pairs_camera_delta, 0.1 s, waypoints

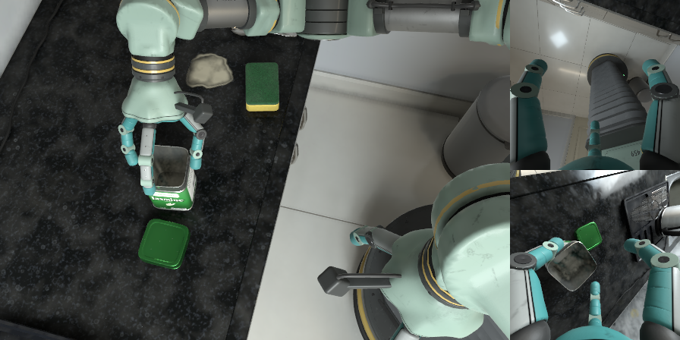R -150 -4 797, -5 88 48, -90 17 -40, 98, tips 0 -59 147, 48 28 147, -48 28 147. L 157 138 535, 1 40 92, -51 -78 35, 142, tips 0 82 147, 71 -41 147, -71 -41 147. Camera 880, -1 -40 -92

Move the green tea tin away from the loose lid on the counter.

R: position x=+1 y=+14 z=+35 rotation rx=+0.0 ry=-0.1 rz=+0.1 grip=+4 thumb thumb_x=+0 thumb_y=+0 thumb_z=+0 index index_x=+3 index_y=+2 index_z=+0 middle middle_x=-3 middle_y=+2 middle_z=+0 | L: position x=+0 y=-1 z=+0 rotation rx=+0.0 ry=-0.1 rz=+0.0
